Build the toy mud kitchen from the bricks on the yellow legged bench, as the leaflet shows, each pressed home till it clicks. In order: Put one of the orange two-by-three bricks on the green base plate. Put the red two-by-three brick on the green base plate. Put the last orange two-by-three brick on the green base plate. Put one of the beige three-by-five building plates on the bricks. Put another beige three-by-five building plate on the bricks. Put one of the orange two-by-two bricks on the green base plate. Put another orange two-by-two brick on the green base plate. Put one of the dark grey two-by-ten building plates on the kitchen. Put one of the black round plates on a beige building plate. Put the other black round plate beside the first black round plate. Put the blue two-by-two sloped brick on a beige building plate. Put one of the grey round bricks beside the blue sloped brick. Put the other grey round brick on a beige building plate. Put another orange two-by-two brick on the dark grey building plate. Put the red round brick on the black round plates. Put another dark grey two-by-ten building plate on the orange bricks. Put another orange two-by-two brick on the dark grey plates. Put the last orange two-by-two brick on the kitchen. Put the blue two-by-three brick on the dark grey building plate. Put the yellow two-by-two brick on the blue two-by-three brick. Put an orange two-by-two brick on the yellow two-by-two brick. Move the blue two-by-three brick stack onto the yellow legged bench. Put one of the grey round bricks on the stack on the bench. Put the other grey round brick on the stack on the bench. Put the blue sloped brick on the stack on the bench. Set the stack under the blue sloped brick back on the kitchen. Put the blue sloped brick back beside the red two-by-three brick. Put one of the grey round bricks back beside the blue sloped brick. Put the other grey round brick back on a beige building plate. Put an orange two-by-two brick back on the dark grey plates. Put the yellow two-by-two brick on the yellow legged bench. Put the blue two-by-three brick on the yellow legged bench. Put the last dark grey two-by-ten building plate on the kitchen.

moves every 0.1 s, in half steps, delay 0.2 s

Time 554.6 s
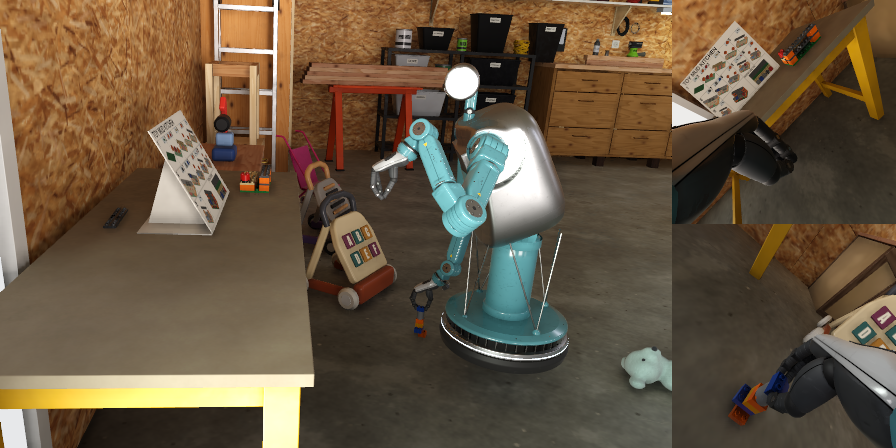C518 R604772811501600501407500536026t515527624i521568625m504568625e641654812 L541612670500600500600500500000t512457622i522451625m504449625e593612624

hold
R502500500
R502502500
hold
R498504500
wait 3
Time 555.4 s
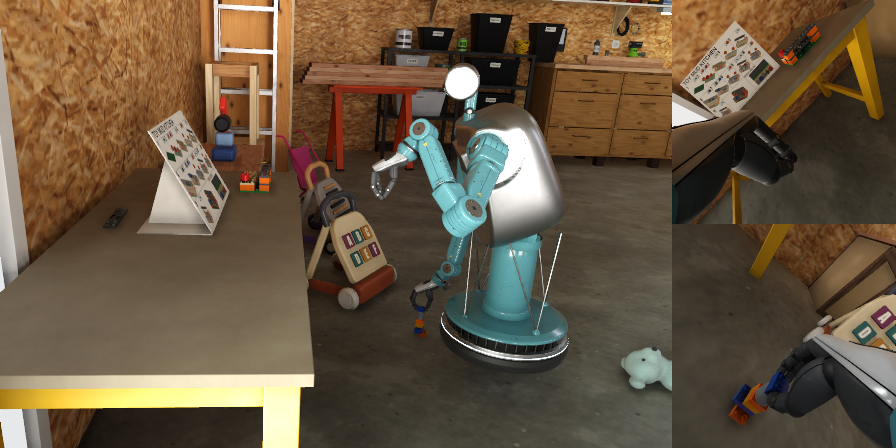C518 R605772811500600501407500536026t515527624i521568625m504568625e639655811 L541612670500600500600500500000t512457622i522451625m504449625e593612624

hold
hold
hold
R500500502
hold
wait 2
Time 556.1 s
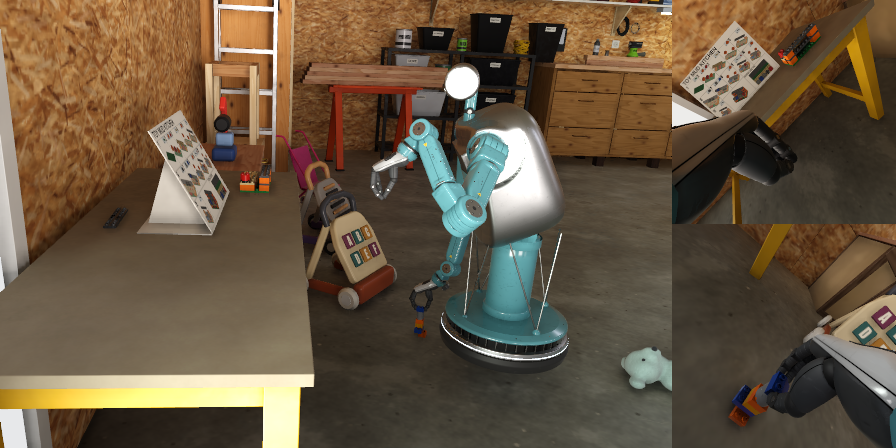C518 R604772811501600500407500536026t515527624i521568625m504568625e639655812 L541612670500600500600500500000t512457622i522451625m504449625e593612624

hold
R500502500
R500504502
R500506502
hold
R500504500
hold
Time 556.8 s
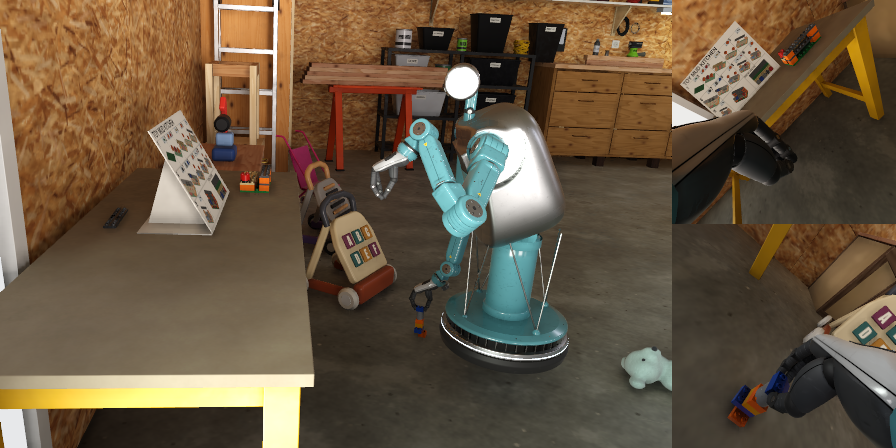C518 R604773811501600500407500536026t515527624i521568625m504568625e638655811 L541612670500600500600500500000t512457622i522451625m504449625e593612624

R500502500
hold
hold
hold
Rt503522493
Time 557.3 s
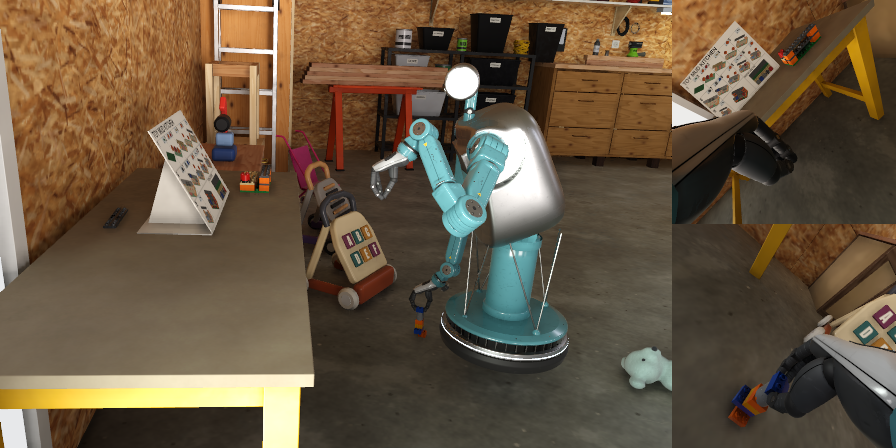C518 R604773811500600500407500536026t515527624i521568625m504568625e636655810 L541612670500600500600500500000t512457622i522451625m504449625e593612624

R502502500
hold
hold
R504502501
Re472500478
R504502501e463500465
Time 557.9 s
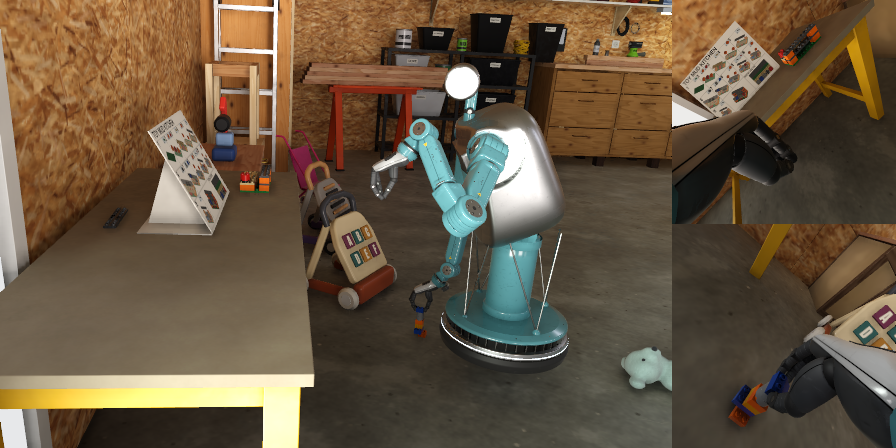C518 R604773811500600501407500536026t515527624i521568625m504568625e635655809 L541612670500600500600500500000t512457622i522451625m504449625e593612624

R502502500500500500500e475500471
Re494502485
R504502499
hold
hold
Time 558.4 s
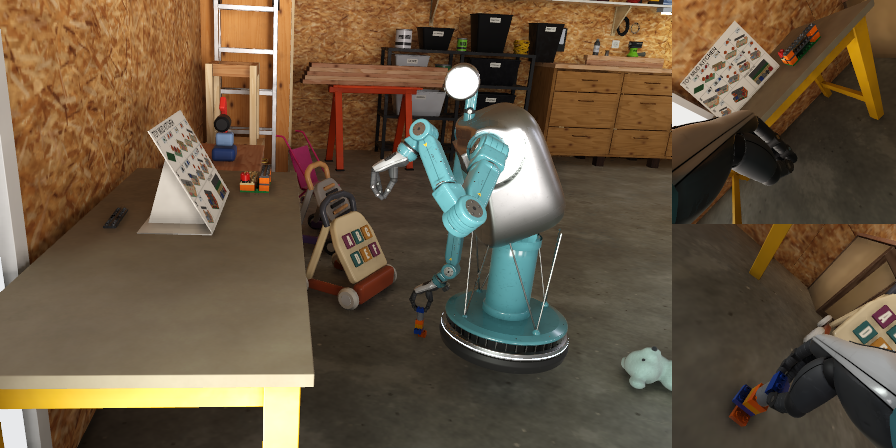C518 R604774811500600500407499536026t515527624i521568625m504568625e630655804 L541612670500600500600500500000t512457622i522451625m504449625e593612624

hold
R504502499e508500517
R506502499e520500541
R504496499e527498555
R504494499e526496549
R502490500e523496536
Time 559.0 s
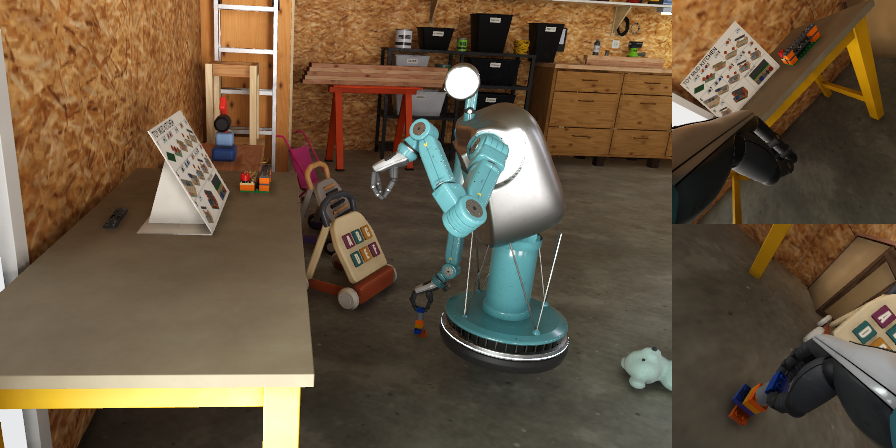C518 R605773811500600501407499536026t515528624i521568625m504568625e632655807 L541612670500600500600500500000t512457622i522451625m504449625e593612624

R500490500e520496532
R498488500e519494529
R500488502
R500486502
R500486500
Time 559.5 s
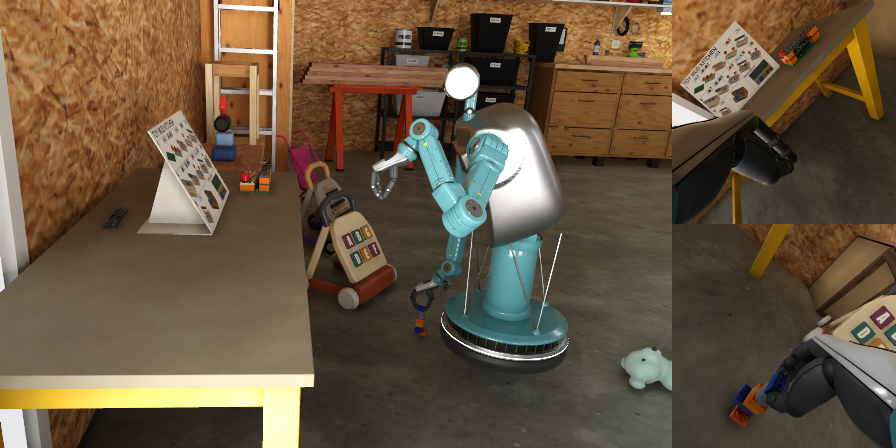C518 R605771811500600501407500536026t516527624i521568625m504568625e638654817 L541612670500600500600500500000t512457622i522451625m504449625e593612624

R500486500
hold
hold
hold
hold
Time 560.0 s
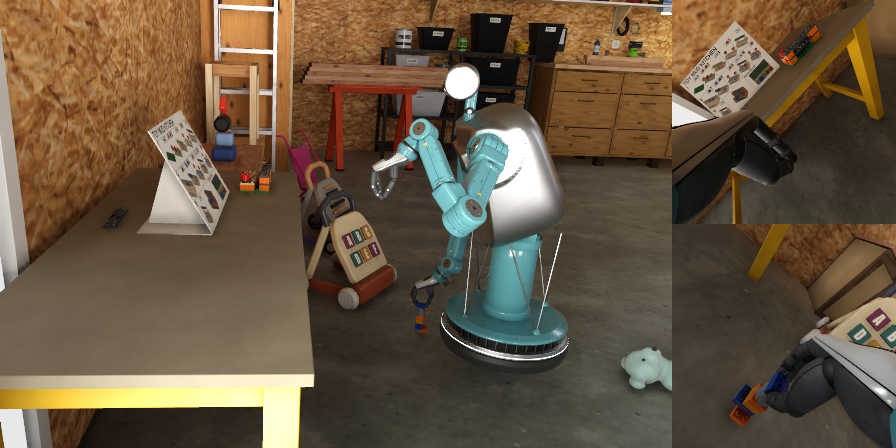C518 R605768811500600501407500536026t516527624i521568625m504568625e642653823 L541612670500600500600500500000t512457622i522451625m504449625e593612624

R500486500t502520494m500493499
R500470500t502519494i500486496
R497454503i500487496m500494498
R492444502t501518495
R488436503
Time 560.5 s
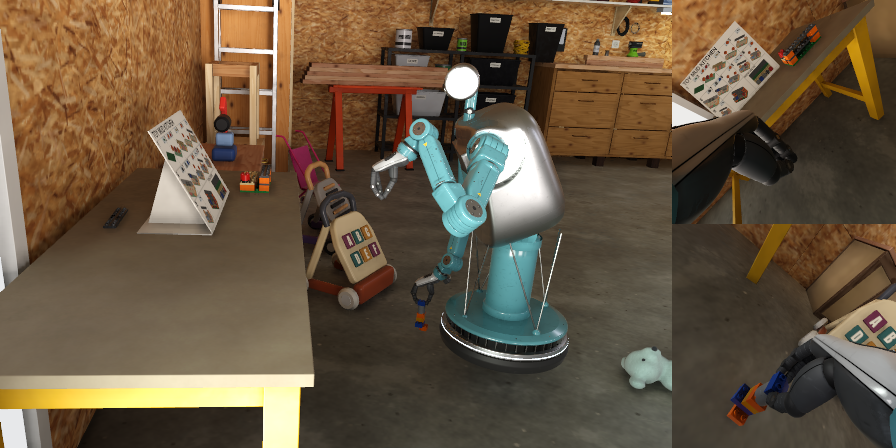C518 R605764811500600501407500536026t516527624i521568625m504568626e645651826 L541612670500600500600500500000t512457622i522451625m504449625e593612624

R482434504i500488497e516472554
R476436503e506474552
R474438504e502476545
R468440505e499478539
R463440507t502517495e494478536
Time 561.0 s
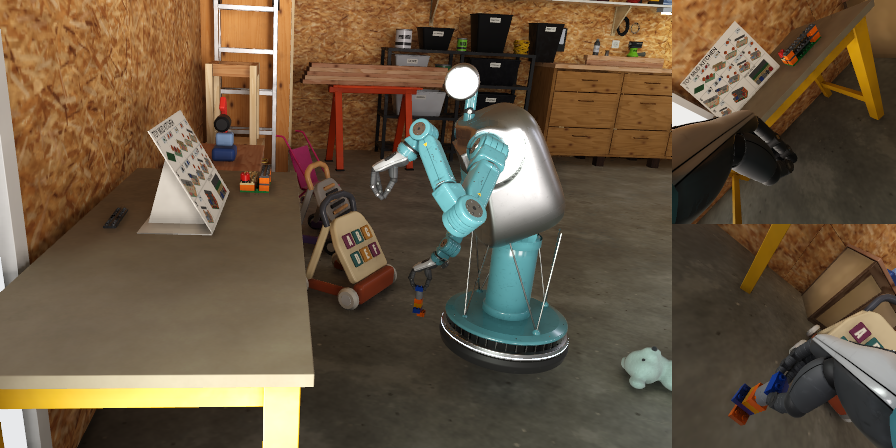C518 R601747812500600501407500536026t515527624i522568625m504569625e651644840 L541612670500600500600500500000t512457622i522451625m504449625e593612624

R459444507e489482533
R457446508e486484530
R455448508e482484527
R453450509
R453456509
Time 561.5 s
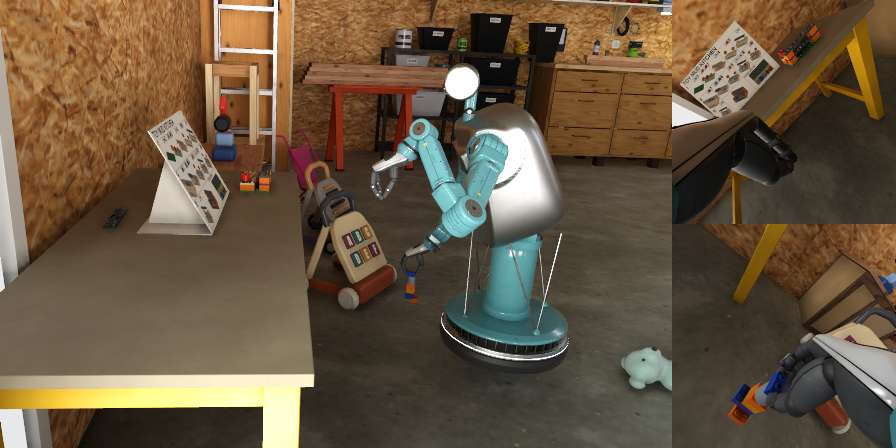C518 R590732814500600501407500536026t516527624i522568625m504568625e649639850 L541612670500600500600500500000t512457622i522451625m504449625e593612624

R455462508
R463468507
R474478504
R486488503
hold
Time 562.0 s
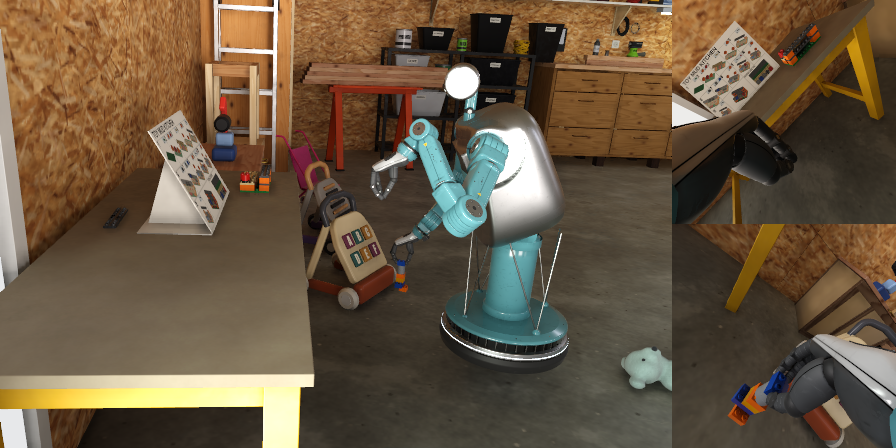C518 R579721816500600501407500536026t516527624i522568625m504568625e644636855 L541612670500600500600500500000t512457622i522451625m504449625e593612624

R500500500
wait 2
R500494500 L500494500e502490498
R498486500e516494490 L502486500e506476492
R498476500e527488484 L502474500e512464491
R500466498500500502500e530480479 L502466500e515454493
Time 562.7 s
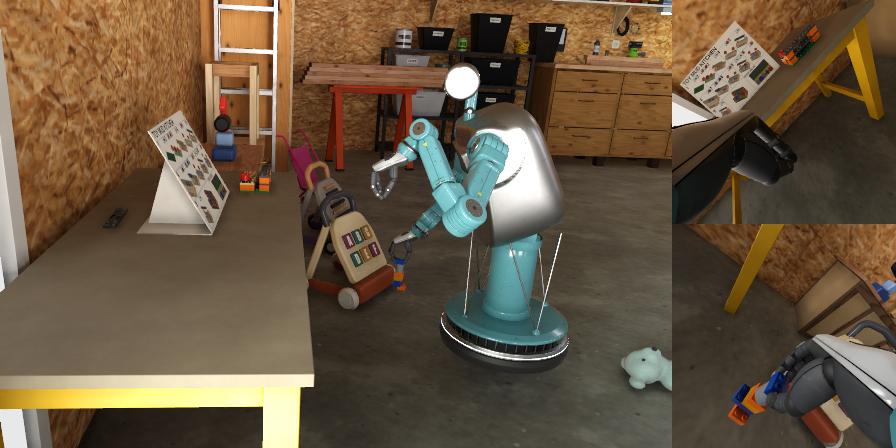C518 R578720816500600501407500536026t516527624i522568625m504568625e643636855 L540611670500600500600500500000t512457622i522451625m504449625e593612624

R498458500e529470481 L502458500e515448494
R500452500e527466482 L502452502500500502500e513444495
R500444500e527464485 L500444502e507440496
R500450500e524466486 L500450500e508446498
R500458500e517466486 L500456500e510452500
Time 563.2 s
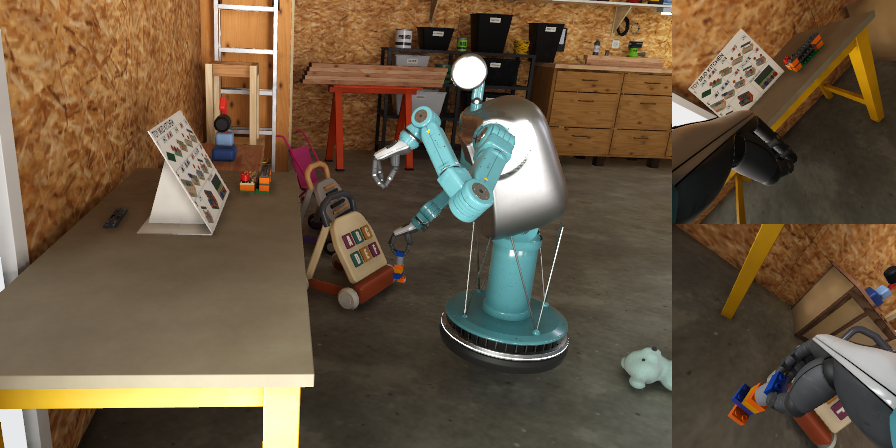C518 R578710816499600501407499536026t516527624i522568625m504568625e650629851 L541601670499600500600501500000t512457622i522451625m504449625e596599622

R500456500e515466486 L500456500e509454502
R500456500e515466486 L500456500e509454502
R500458500e515466486 L500458500e509456502
R500460500e513466487 L500460500e511458504
R500458500e513464487 L500458500e511456504
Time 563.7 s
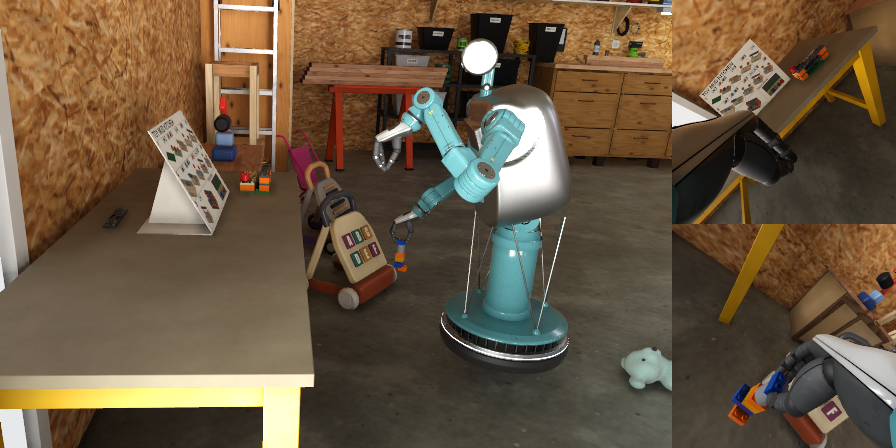C518 R578698816499600501407499536026t516527624i522568625m504568625e655620847 L541589670499600500600501500000t512457622i522451625m504449625e598585622

R500456500e514462489 L500456500e509454504
R500456500e511464487 L500458500e509454504
R500456500e511464487 L500456500e509456504
R500456500e511464487 L500456500e507454505
R500458500e511464487 L500458500e509456504
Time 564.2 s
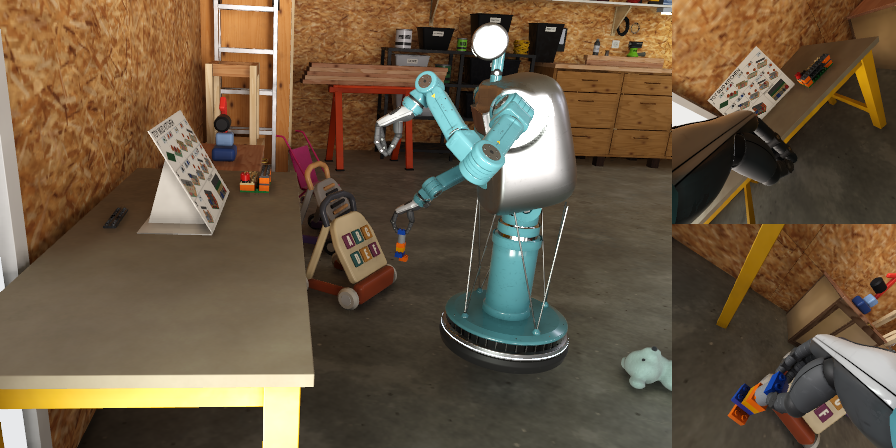C518 R577686816499600501407499536026t516527624i522568625m504568625e658611844 L541577670499600500600501500000t512457622i522451625m504449625e600573623

R502458500e511464487 L500460500e509456504
R500458500e511464487 L500458500e507456505
R500458500e509464488 L500458500e505456505
R500460500e509464488 L498458500e505458505
R500460500e509464488 L498462500e507458505
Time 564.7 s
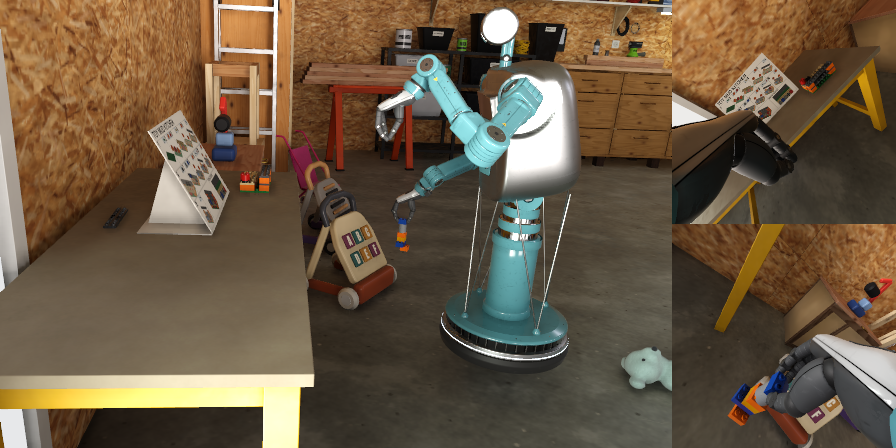C518 R578675816499600501407499536026t516527624i522568625m504568625e661601840 L541566670499600500600501500000t512457622i522451625m504449625e602562625

R502460500e511464485 L500460500e507458505
R502458500e511464483 L500460500e507458505
R500458500e511464483 L500458500500500498500e505456505
R500458500e510466481 L500460500e505458505
R502464500500500498500e510466479 L498464500e507462505
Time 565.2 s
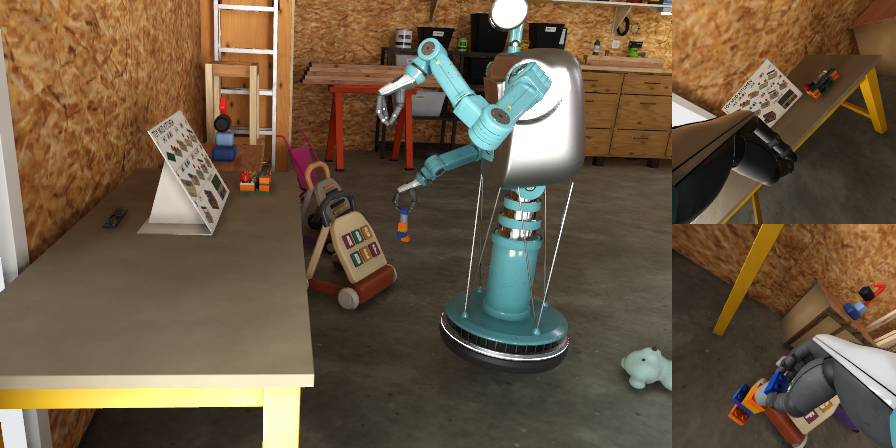C518 R578664816499600501407499536026t516527624i522568625m504568625e664592836 L541555670499600500600501500000t512457622i522451625m504449625e604550626

R502472500e507466476 L498474500e513464503
R502482500e507476478 L500482500e511474502
Re508492482 L500492500
R500498500
hold
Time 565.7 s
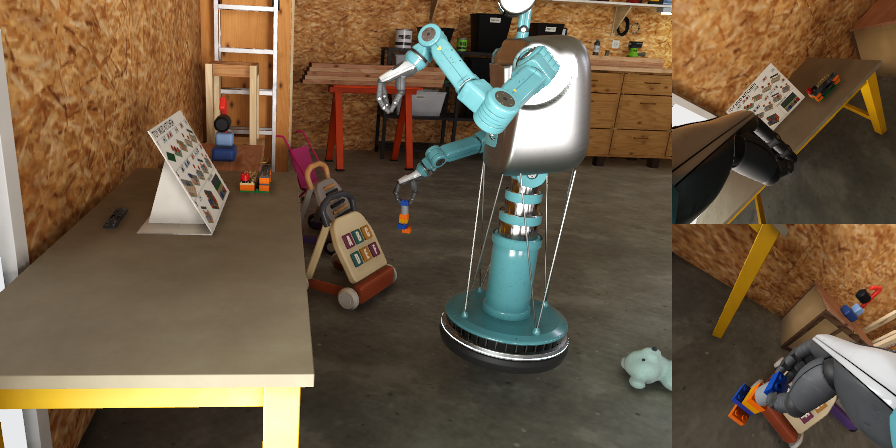C518 R578656816500600500407500536026t516527624i522568625m504568625e666583831 L541547670500600500600500500000t512457622i522451625m504449625e606541627

L500496500
hold
hold
R500496500
R497484495
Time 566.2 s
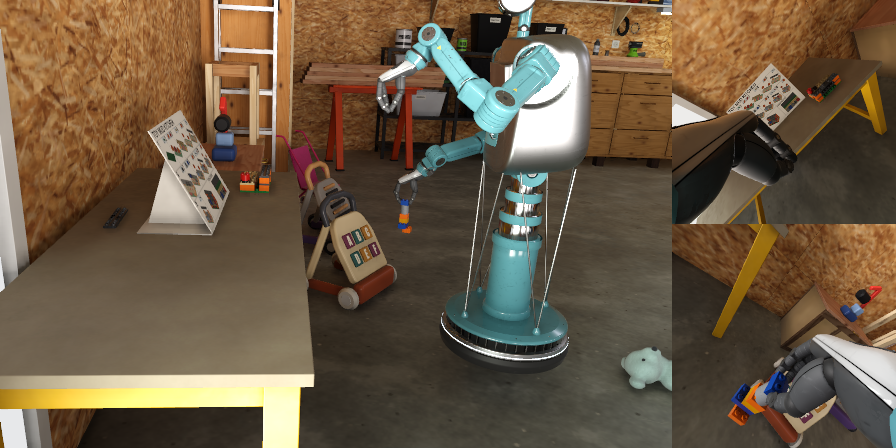C518 R578656816500600501407500536026t516527624i522568625m504568625e667584830 L541547670500600500600500500000t512457622i522451625m504449625e606540627

R491468488500498500500
R485450481500496500500
R482436475500494500500
R479426470500494500500
R478420468500494500500
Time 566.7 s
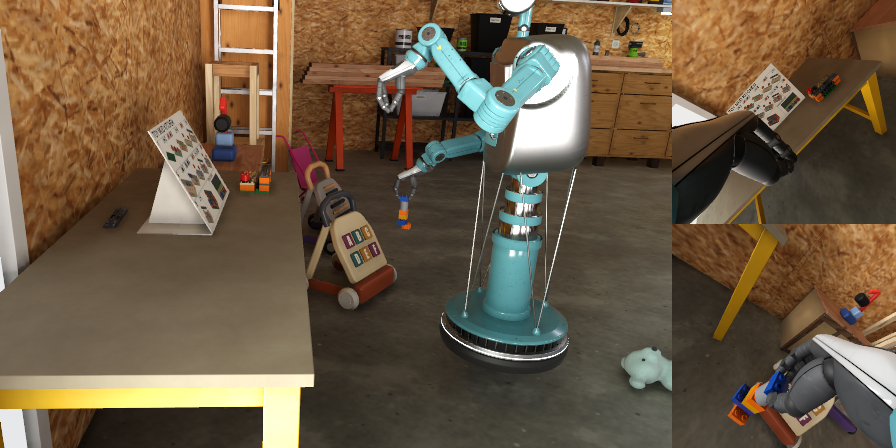C518 R576650814500600501406500535026t516527624i522568625m504568625e666583830 L541547670500600500600500500000t512457622i522451625m504449625e606540627

R478420468500494500500
R478420468500492500500
R478420468500492498500
R476420468500494498500
R476420468500494500500
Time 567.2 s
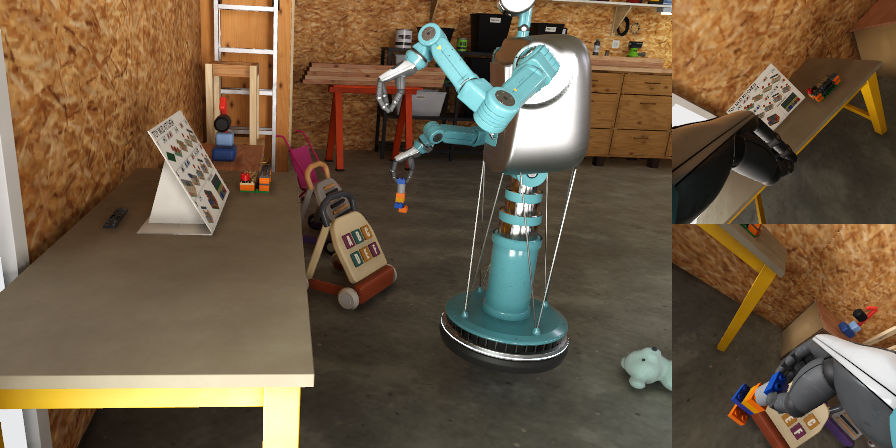C518 R571629805499600501404499529026t516527624i522568625m504568625e661584830 L541547670500600500600500500000t512457622i522451625m504449625e606540627

R478420468500494500500e448498489
R478418468500494500500e442496489
R476418468500494500500
R478420468500492500500
R478420468500494500500
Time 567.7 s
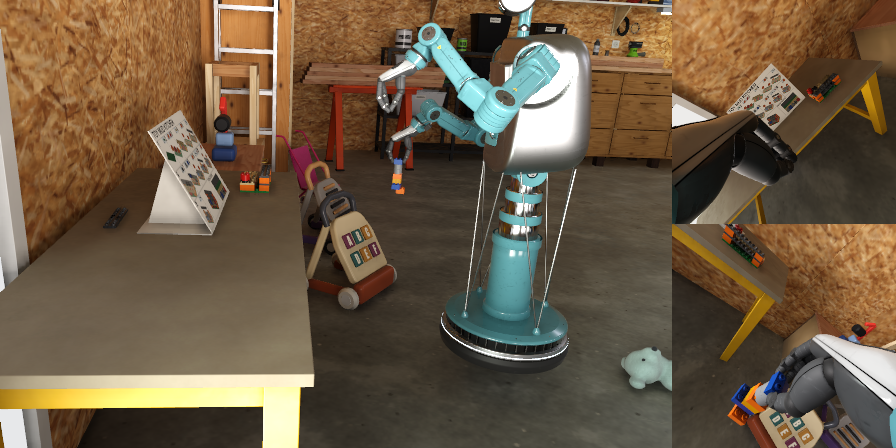C518 R565608797500600501403499524026t516527624i522568625m504568625e648584827 L541547670500600500600500500000t512457622i522451625m504449625e606540627

R478420468500494500500
R476420468500494500500
R476420468500494500500e421468485
R478420468500494500500t503517495i498488496e415458497
R479424472500494500500e419450506
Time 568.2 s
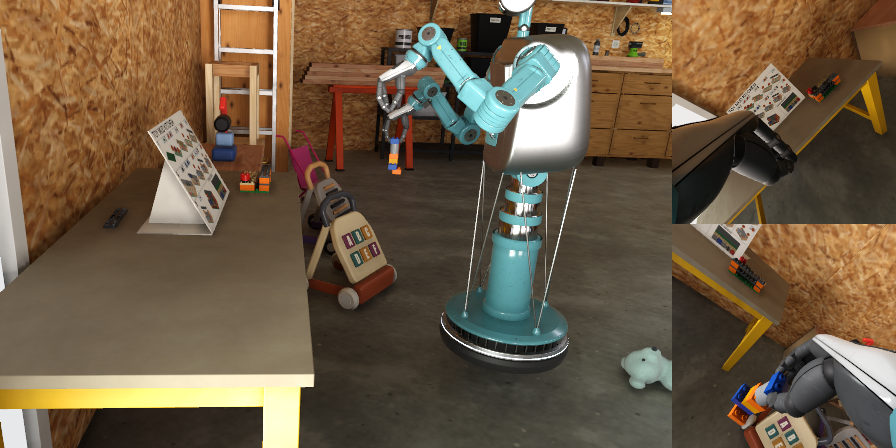C518 R559586789499600501402499518026t516527624i522568625m504568625e630581820 L541547670500600500600500500000t512457622i522451625m504449625e606540627

R480432474500494500500e419432533
R485446479500494500500e431426547
R491464488e451440538
R495482495e476468520
R498492498
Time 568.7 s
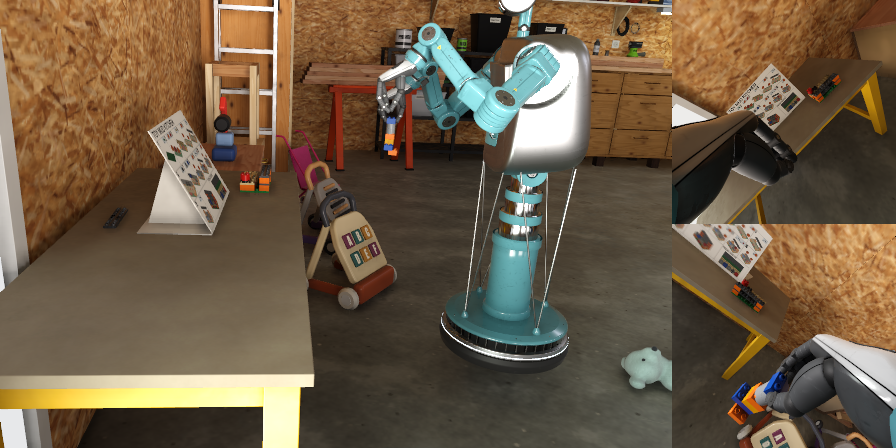C518 R554568781499600501401499512026t517527624i521568625m504568625e609566825 L541547670500600500600500500000t512457622i522451625m504449625e606540627

hold
Rt500517495i500488497
hold
B501500500
B505502501
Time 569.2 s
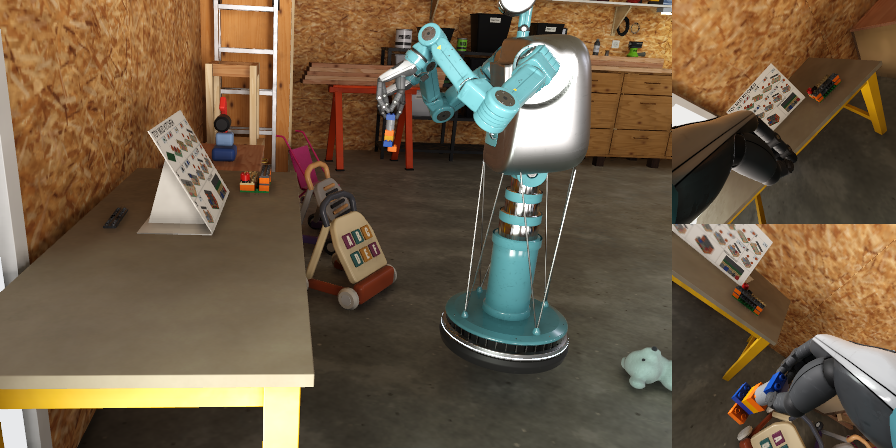C518 R553565781499600501401499512026t517527624i521568625m504568625e606562828 L541547670500600500600500500000t512457622i522451625m504449625e606540627

B512505503
R498502498 B520508505
B529511507
B536514509
B543517511
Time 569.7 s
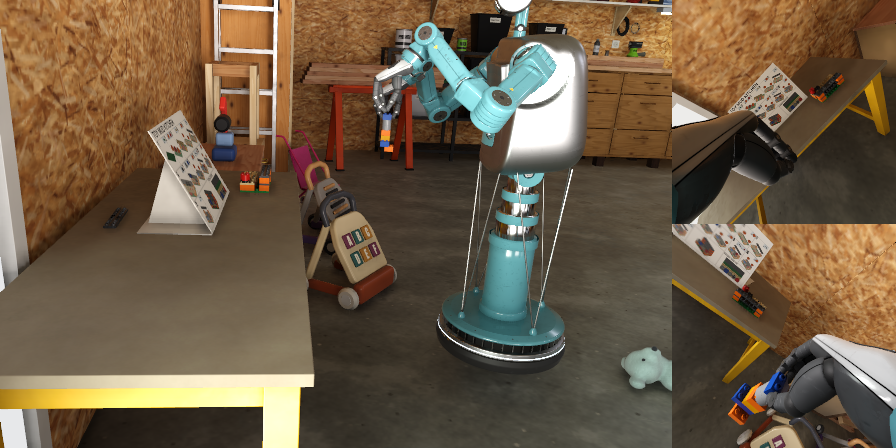C518 R548565778499600501401499511026t516527624i521568625m504568625e601562826 L537547668500600500600500500000t512457622i522451625m504449625e602540625

B549520513
B554522514
B558523515
B562524516
B564525516
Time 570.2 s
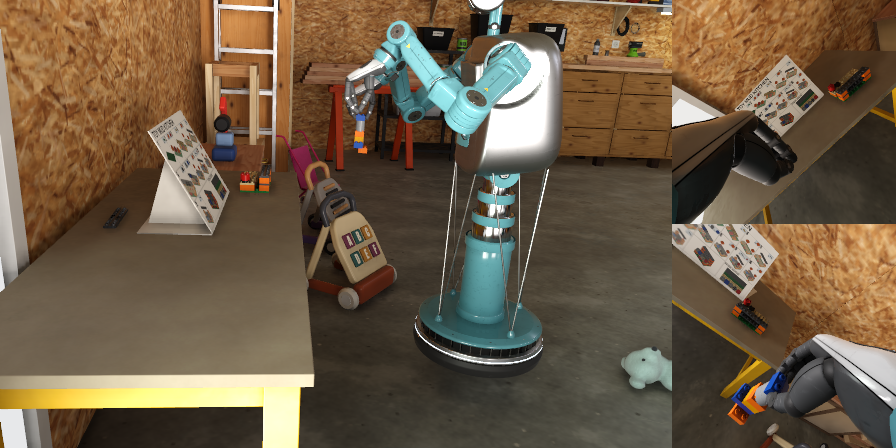C518 R522566765499600501400499507026t516527624i521568625m504568625e572562815 L515547654500600500600500505000t512457622i522451625m504449625e582540615

B564526516
B563526516
B562525516
Rt500517495m501495499 B560524515
B557523514
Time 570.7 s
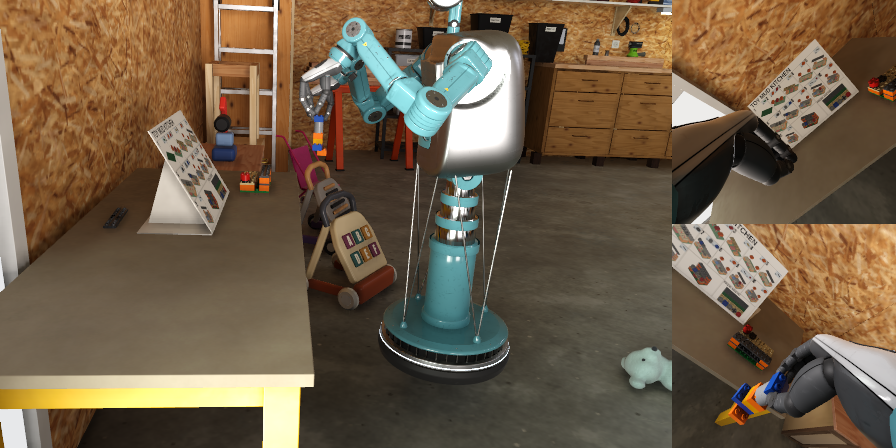C518 R485566744499600501400499501026t516527624i521568625m504568625e532562797 L485547634500600500599500511000t512457622i522451625m504449625e555540598

B552521513
B546518512
B540516511
B533513509
B525510506
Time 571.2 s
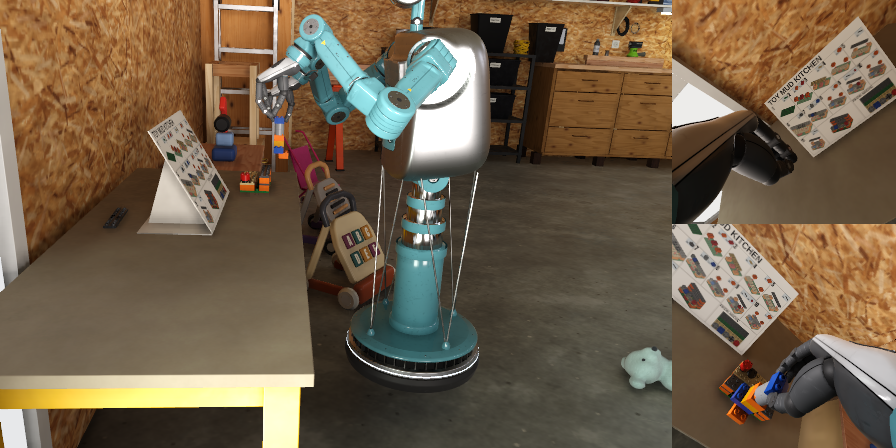C518 R454566725499600501400499495026t515527624i521568625m505569625e499562780 L460547614500600500599500516000t512457622i522451625m504449625e531540582

B517506504
B508503502
hold
R502498502500500500500
hold
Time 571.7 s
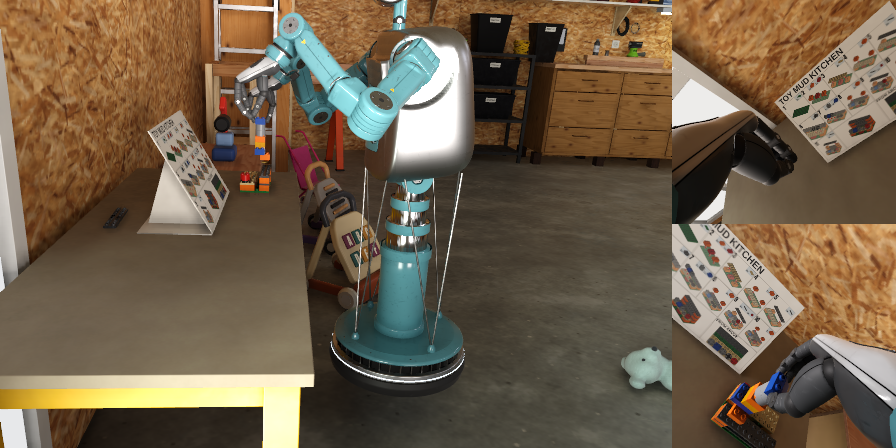C518 R442566716499600501400499493026t515527624i521568625m505569625e485562772 L450547606500600500598500518000t512457622i522451625m504449625e522540576

hold
hold
hold
R500500500 L500502502
R500508496 L503512516502502504500
R500518494502500500500 L507524536506504508500
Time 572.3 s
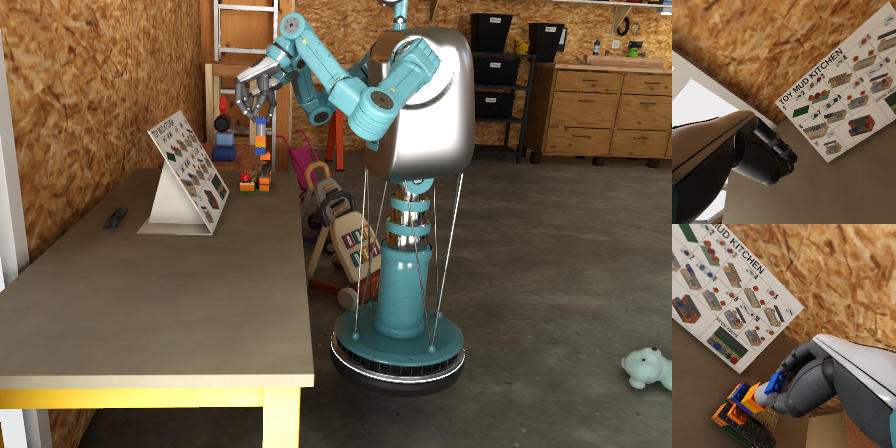C518 R442566716499600501400499493026t515527624i521568625m505569625e486562773 L450547606500600500598500518000t512457622i522451625m504449625e523540576

R500524492502502500500 L510538556511508514500
R498526492502502500500 L513550572515510517500
R498526494502502500500 L515558583517510519500
R500526496 L515560587517510521500
R500524498 L515560587517512521500
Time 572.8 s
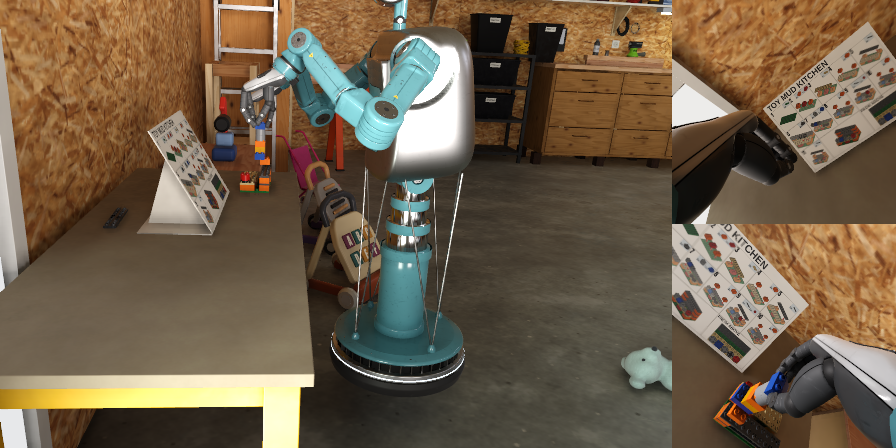C518 R442570715499600502400499494026t515527624i521568625m505569625e487564772 L452555617491599507599508514000t512457622i522451625m504449625e527547577

R500518498 L515560587517512521500
R500510498 L515560585517512519500
R500504500 L515562585519512519500
R500502500 L515562585519512521500
L515560587519510521500
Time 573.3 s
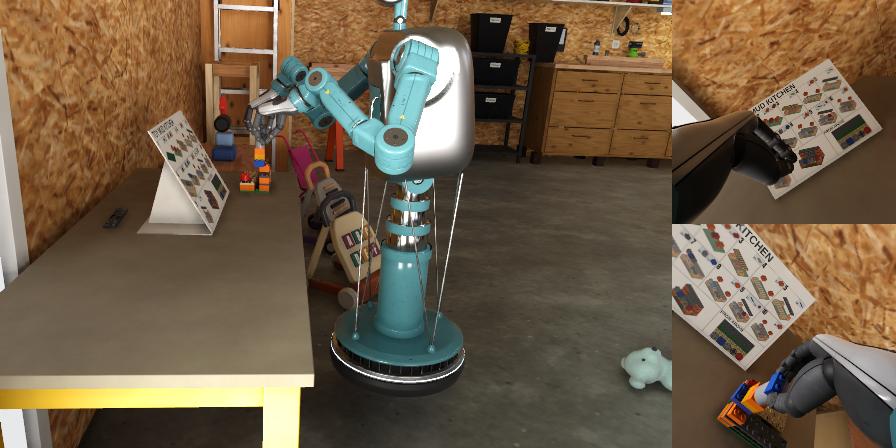C518 R442575714499600503400500495026t515527624i521568625m505569625e489566772 L455570641475594523597525506000t512457622i522451625m504449625e538563584

L511558590519510519500
L509554592519512519500
L508550594517512519500
L504546596517512519500
L500540598519510519500
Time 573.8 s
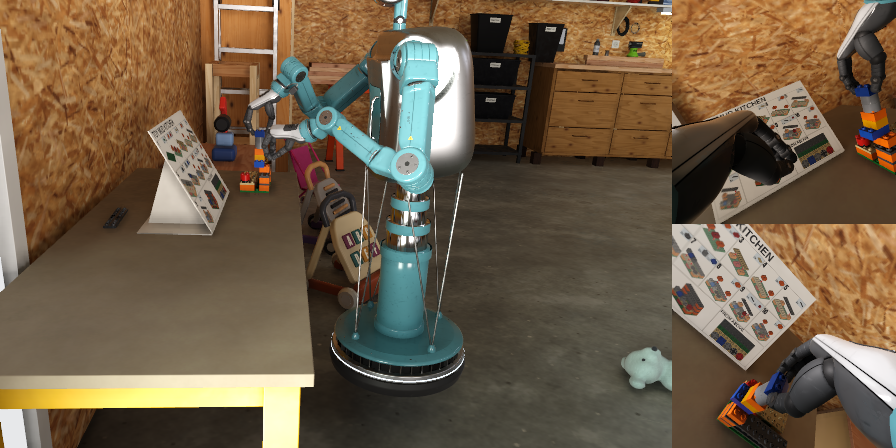C518 R442576714499600502400500495026t515527624i521568625m505569625e489566773 L458585665462583542591541502000t512457622i522451625m504449625e552577599

L498534600519510519500
L496528602517510515500
L492522602512508512500
L488516601508504508500
Rt502517495m499494498 L488510595
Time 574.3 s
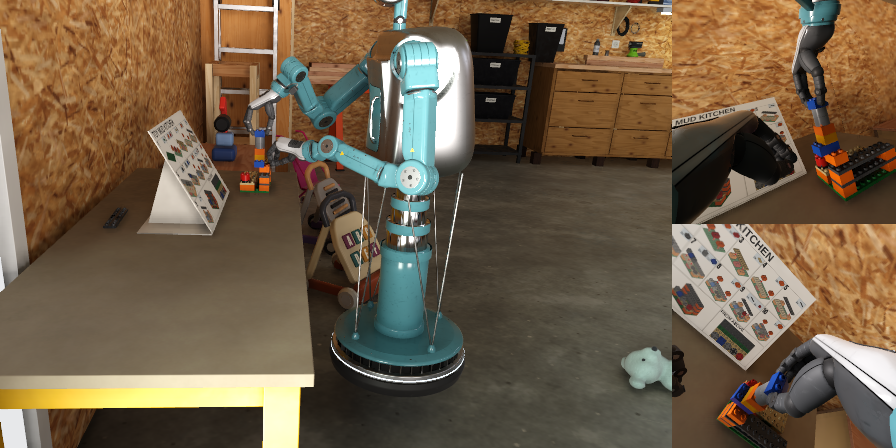C518 R442576714499600503400499495026t515527624i521568625m505569625e489566773 L458595692454568557583555501000t512457622i522451625m504449625e557586621

L491506574e487504569
L494504552
L497502526
L498500508
L500500500
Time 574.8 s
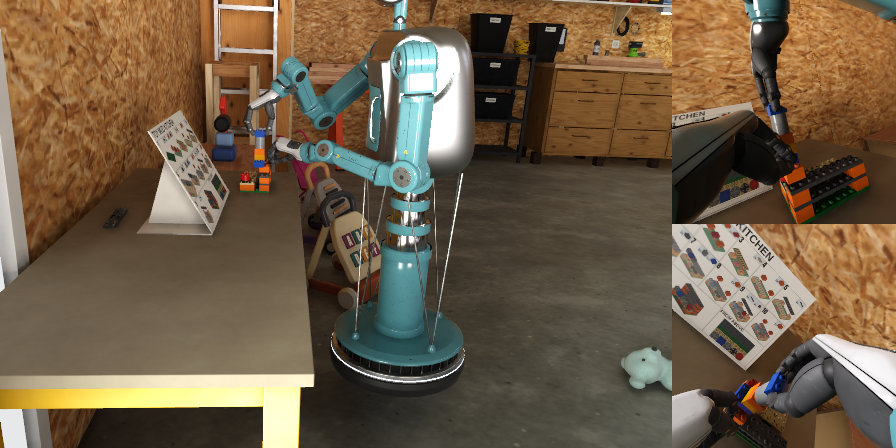C518 R442576714499600503400499495026t515527624i521568625m503568625e489566773 L455598714453564561581558502000t512457622i522451625m504449625e555589641

hold
Rt502520494i500487496m501493497
R500506500502498500500t502522493i499485496
R500512500502496500500m501492497
hold
hold
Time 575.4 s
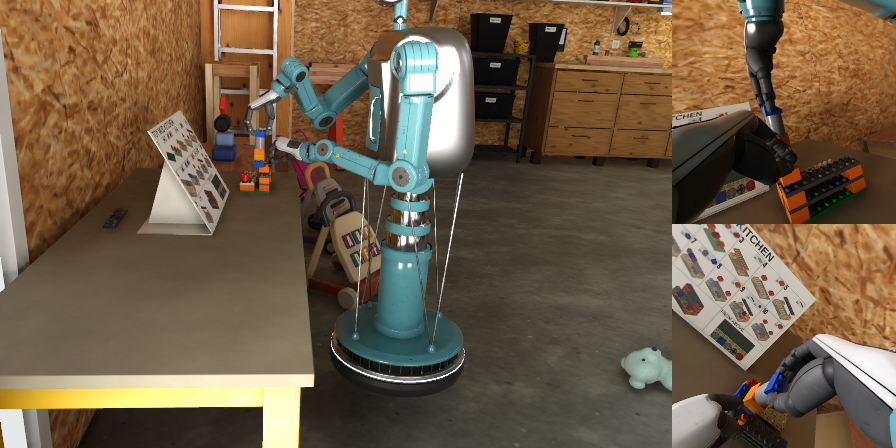C518 R442576714499600503400499494026t516527624i521568625m504568625e489566773 L455598715453564561581558502000t512457622i522451625m504449625e555589643

hold
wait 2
R500500502496500500500
R500500502492500500500
hold
hold
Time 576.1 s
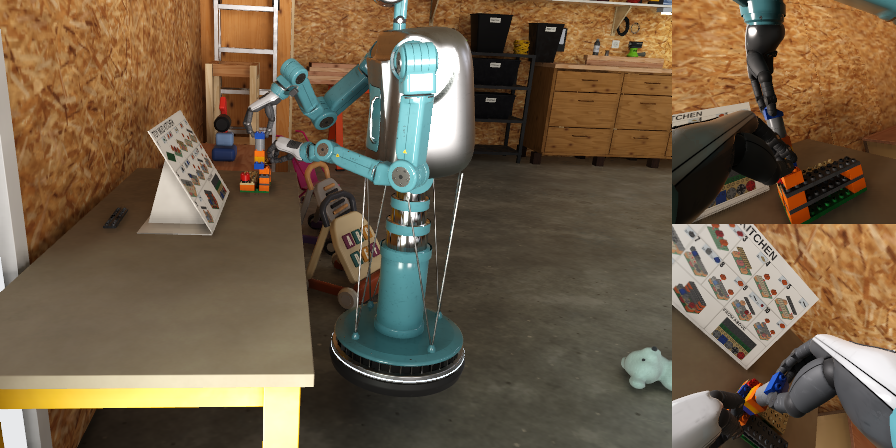C518 R442577714499600502400499493026t516527624i521568625m504568625e490566774 L455598715453564561581558502000t512457622i522451625m504449625e555589643

hold
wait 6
R500502500
R500504500
hold
R500504500
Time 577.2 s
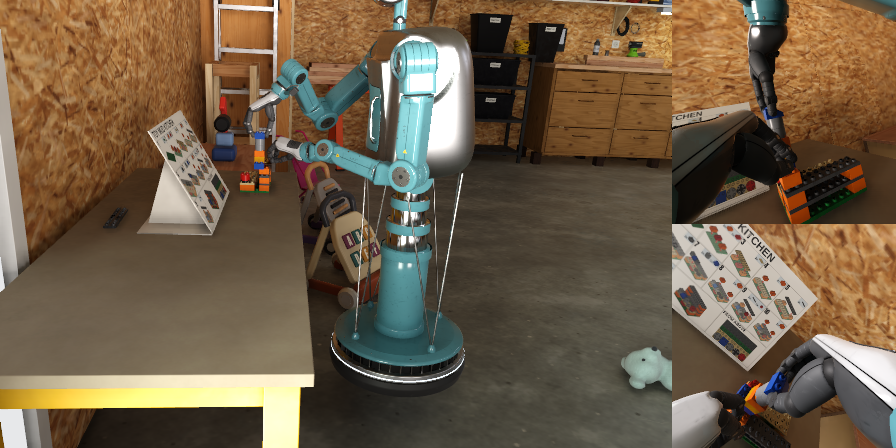C518 R442577714499600500400499493026t516527624i521568625m504568625e491567774 L455598715453564561581558502000t512458622i522451625m504449625e555589643

hold
hold
hold
R500504500 L492504504
L486508509
R500506502 L482510511
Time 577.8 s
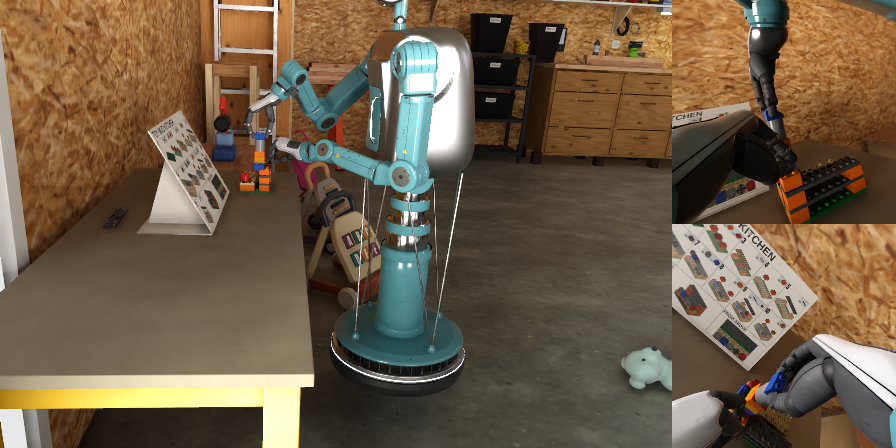C518 R442578714499600500400499493026t515527624i521568625m504568625e491567774 L455598715453564561581558502000t512458622i522451625m504449625e555589643

R502508502 L484510509
R502510500 L486512507
R502512500 L488512504
hold
R502510500 L492506500
